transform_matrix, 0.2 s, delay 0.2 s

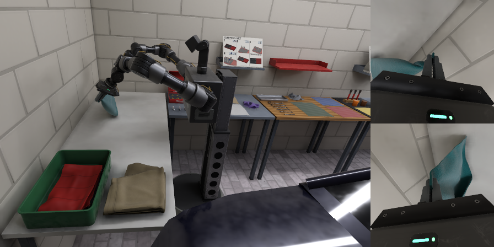R 681 -480 1104, 64 13 -76, -77 1 -64, 3. L 686 63 1105, 61 -7 -79, 70 50 50, 4. Base. Camera 346 1347 1626, -14 -87 -46, -99 12 7
right matrix: 0.077 -0.768 0.636 0.681 -0.991 0.011 0.132 -0.480 -0.109 -0.640 -0.760 1.104; gripper: 0.003
left matrix: -0.359 0.704 0.613 0.686 0.861 0.503 -0.074 0.063 -0.361 0.501 -0.786 1.105; gripper: 0.004
base: 0.000 0.000 0.000

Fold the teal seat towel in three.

right matrix: 0.078 -0.790 0.608 0.626 -0.990 0.009 0.138 -0.479 -0.114 -0.613 -0.782 1.066; gripper: 0.000
left matrix: -0.400 0.732 0.551 0.629 0.853 0.517 -0.068 0.064 -0.335 0.443 -0.831 1.065; gripper: 0.003
base: 0.000 0.000 0.001
